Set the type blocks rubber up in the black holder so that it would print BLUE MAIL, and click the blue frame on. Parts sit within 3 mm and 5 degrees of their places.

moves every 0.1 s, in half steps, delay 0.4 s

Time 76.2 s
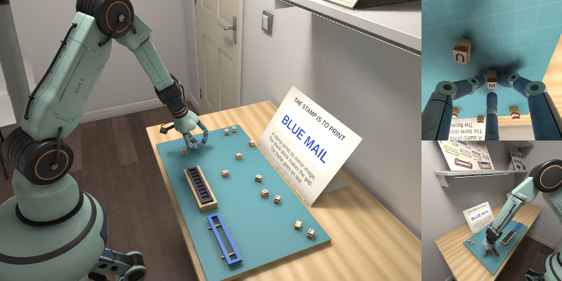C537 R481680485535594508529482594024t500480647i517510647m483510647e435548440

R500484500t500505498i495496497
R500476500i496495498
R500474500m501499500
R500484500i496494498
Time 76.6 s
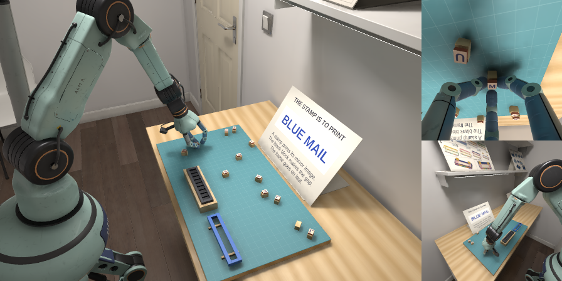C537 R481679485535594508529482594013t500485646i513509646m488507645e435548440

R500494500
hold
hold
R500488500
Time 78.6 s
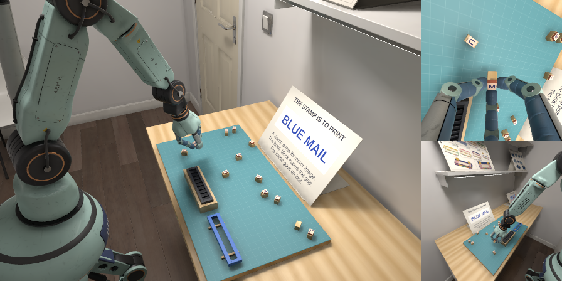C537 R482665462526594520596473500010t500486647i513508646m492505644e429534418

R502498445517582515500
R502498445507582523500m499501500
R505500445498584534500
R507502450487580546500i496494497m501500500
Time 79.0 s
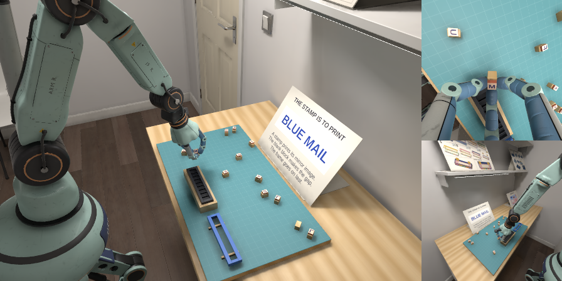C537 R482665450527595517580488441010t500486647i513508646m492505644e428532414

R508504456476574556500
R509510466469558556500
R507518476469540551500t500505498
R504520489478520536500
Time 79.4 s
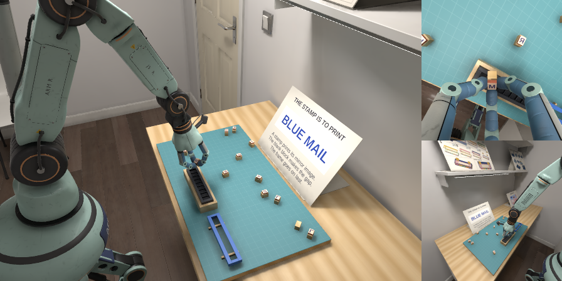C537 R482665438515599507530502405011t500486647i513508646m491505644e428532410

R503516495489508519500
R499508497494502506500
hold
hold
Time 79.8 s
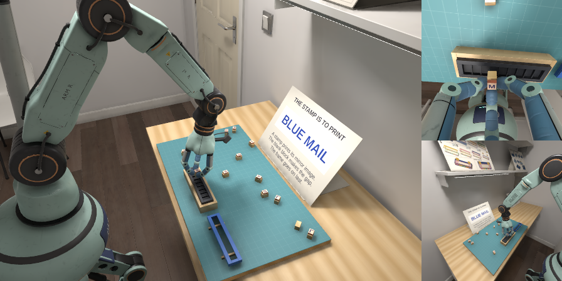C537 R482668431475596489492486401010t500485647i513508646m492505644e443541415

hold
R500504500502502501500
R498508499502504501500
R499508497
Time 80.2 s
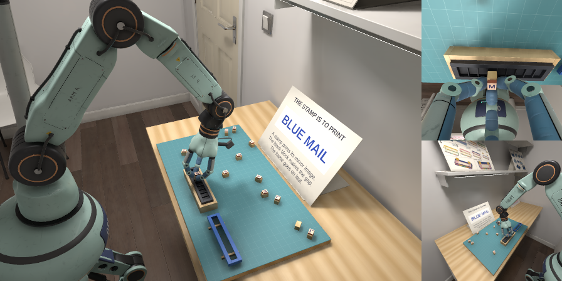C537 R482670430470594486491482402010t500486647i513508646m492505644e448545417

R500506500
R500506500
R500508500
hold
hold
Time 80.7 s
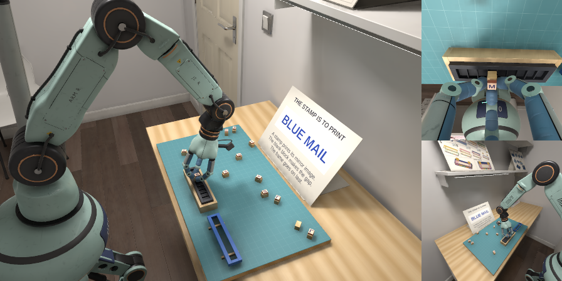C537 R482671430469594487490483402010t500486647i513508646m492505644e449546416

hold
Rt500502499i498497499
Rt500499500i499500500
Rt500498500i502501500m498501500
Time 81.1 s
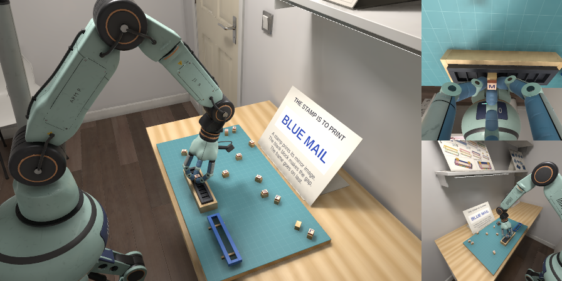C537 R482672430469594487490483402010t500486647i513508646m492505644e450547417

Rt500496500i504502500m496502500
Rt500496500i504502500m495503501
hold
Rm495503501
Ri501500500m496503502
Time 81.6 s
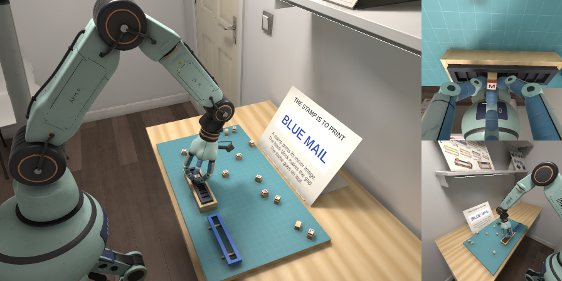C537 R482672430469594487490483402012t500484647i513509647m492505644e450547417

R500494500t500495500i504502500m492504502
R500484500
R503474499503502495500
R508466495508504484500t500499500
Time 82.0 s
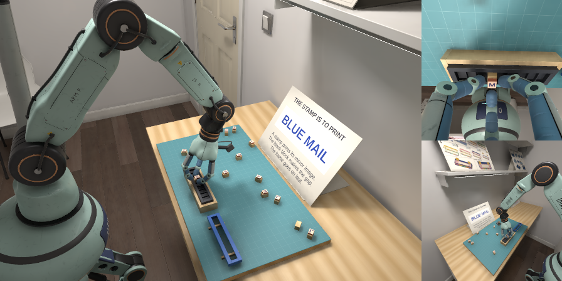C537 R482672430469594487490483402021t500480647i517511647m487508645e450547417

R524470484511510467500i501500500m499501500
R546484469515518451500
R576496455519528441500
R605500442520538435500
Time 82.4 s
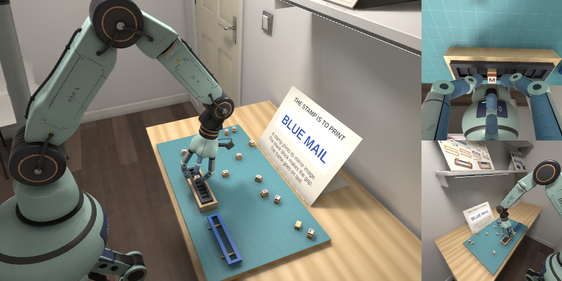C537 R482669430471595488489484402032t500475647i520512647m480511647e447544416

R622500433517544445500
R627500432513544463500
R634502429510544483500
R635502430507546504500
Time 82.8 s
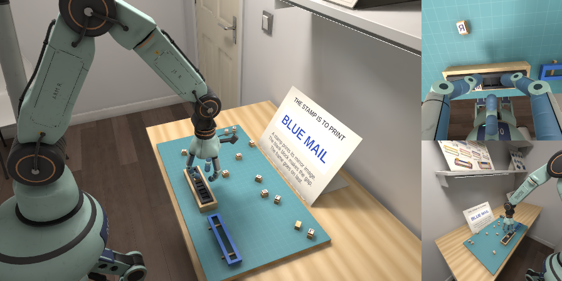C537 R493665424503600500473501404033t500475647i521512647m479512647e438536408

R637504431505546519500
R632508435502542527500
R610518445502536532500
R581530458501528529500
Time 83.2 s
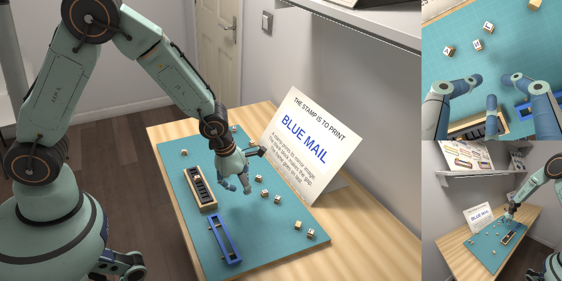C537 R521665409531595504447522418033t500475647i521512647m479512647e445539402

R550536474501518522500
R523530488500508512500
R508520498500502504500
hold
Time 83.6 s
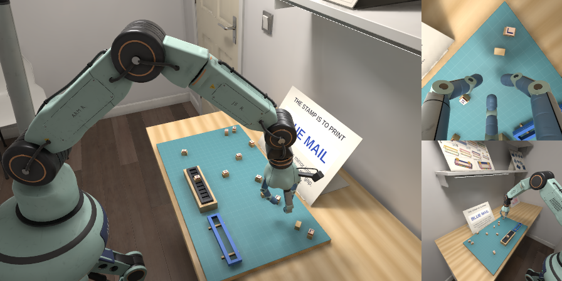C537 R548667395512599500420510440033t500475647i521512647m479512647e466559397

hold
R500500500
hold
hold
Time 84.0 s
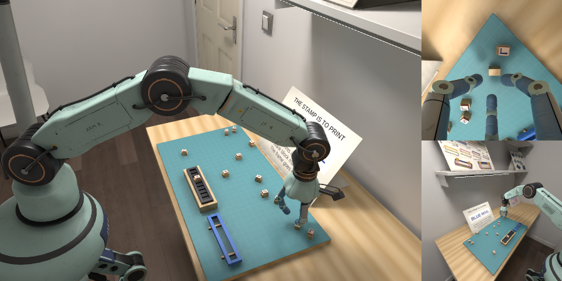C537 R555673391500600500415501447033t500475647i521512647m479512647e475574394

R499502497
R499506495
R499508495
R499512495
R499520497
R498526499
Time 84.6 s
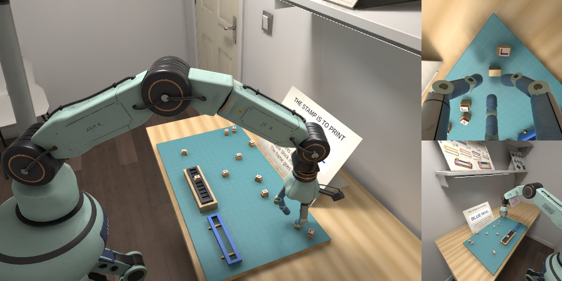C537 R555674391501600500415501447033t500475647i521512647m479512647e475574394

R500522500
R500514500
R500508500
hold
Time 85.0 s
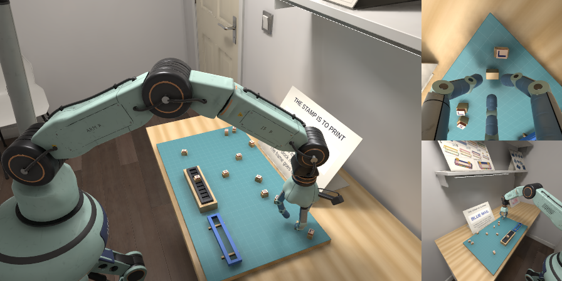C537 R554677390501600500415501447033t500475647i521512647m479512647e476575394

hold
Rt500506500i496498500m505497500
hold
Ri496497500
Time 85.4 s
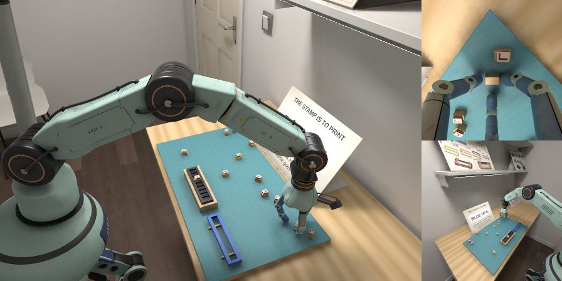C537 R554680390501600500415501447033t500475647i521512647m479512647e477577394

Rt500503498i496498498m504498498
R500498500t500504497i494496497m505497497
R500492500t500504498
R500482500t500505499m504498499
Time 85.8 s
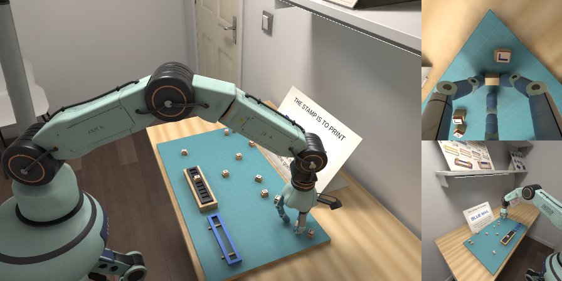C537 R554680390501600500415501447026t500480647i519511647m482510647e477577394

R500476500i496495498
R500474500
R500482500
hold
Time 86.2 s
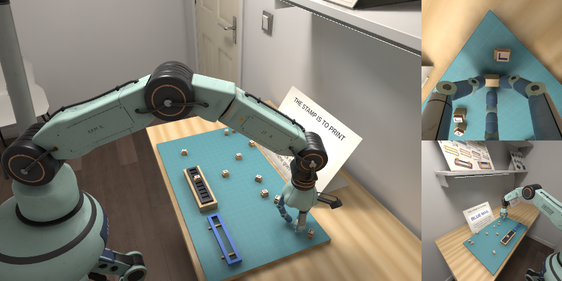C537 R554679390501600500415501447020t500481646i516511646m487507644e477577394

Ri497494498m499500500
Rt500503499i498495499
R500498500m498501501
R500488500
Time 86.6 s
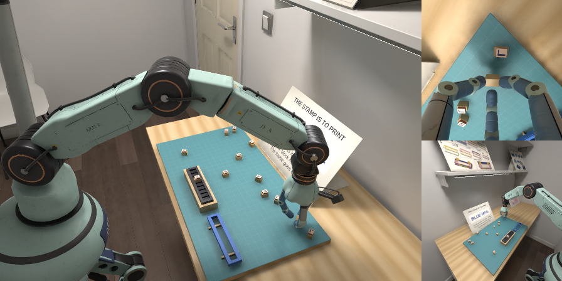C537 R554675390501600500415501447018t500482647i516511646m489506644e475574394

R500478500498500499500t500503499
R495468501500498493500t500502499i498496499m499501500
R488464504499490486500m499501500
R471472513497472477500i498497499m498501500
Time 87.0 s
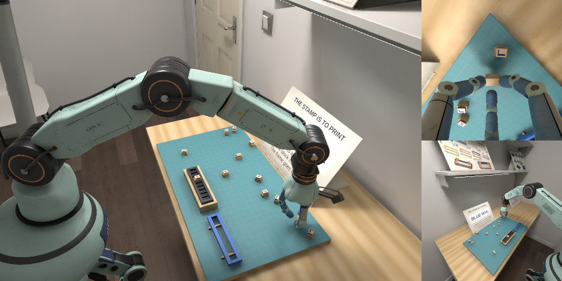C537 R554674390501600500415501447020t500481647i518511647m488507645e475574394

R451486524495452469500m499500500
R429494532490434466500t500504498i495496497m502499499
R415498540482418468500i494495497
R409500543477412477500t500505498
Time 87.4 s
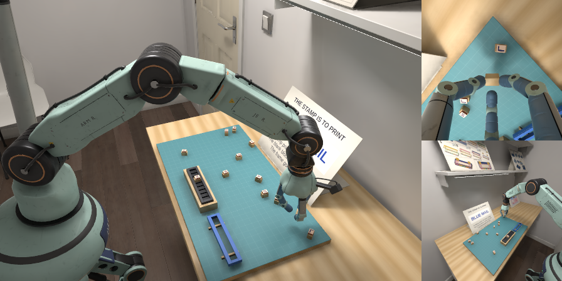C537 R553667391509600500419507442021t500481647i518511647m487508645e471567394

R408502545475410487500
R409502543474410493500i496494498m501499500
R412500543472412500500
R412500543473412502500
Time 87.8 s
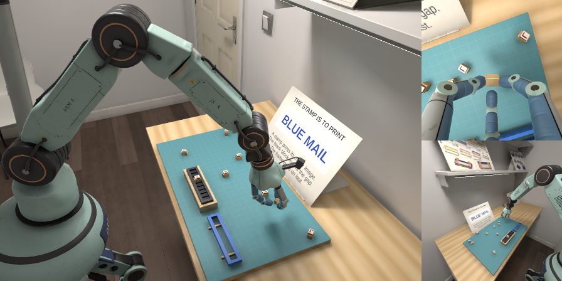C537 R538666399532595501463514408020t500481646i517511646m488507645e456548398

R412500543475412503500
R413500544474410508500
R415500545475410515500
R418502544477412523500
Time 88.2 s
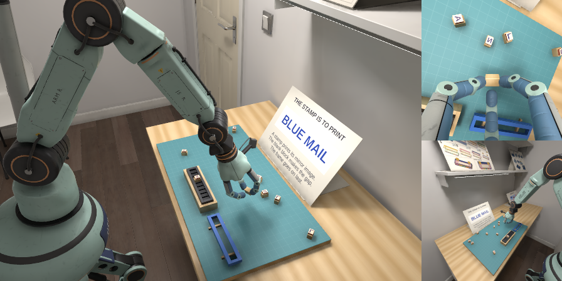C537 R518666409535594504529493404019t500482646i517511646m489506644e444539402

R424504541478416529500
R442510531484436530500
R462518521489456526500
R481520512493476519500
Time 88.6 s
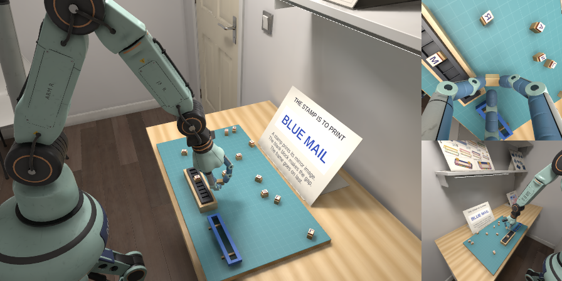C537 R498666418525597506583482447019t500482646i517511647m489506644e435534405

R492516505497490512500
hold
hold
Rt500503499
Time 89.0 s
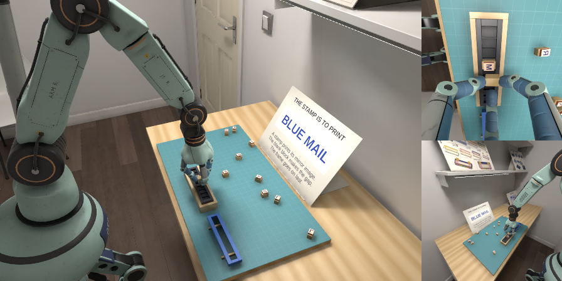C537 R486669424504600501599496488019t500482646i517511647m489506644e435535408

hold
R500502500500502500500
R500502500500506500500
R500502500498508499500i497495498m499501500
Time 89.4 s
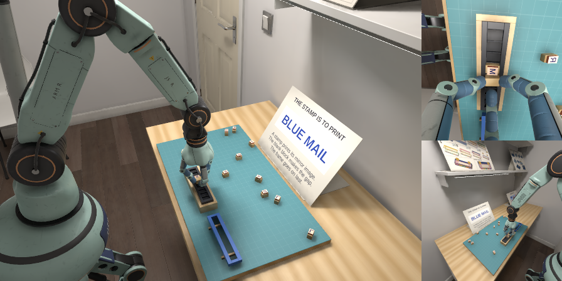C537 R486671425501600501600499490019t500482646i517511647m489506644e438536409

R500502500498506499500t500503499
hold
R500502500
R500504500t500504498
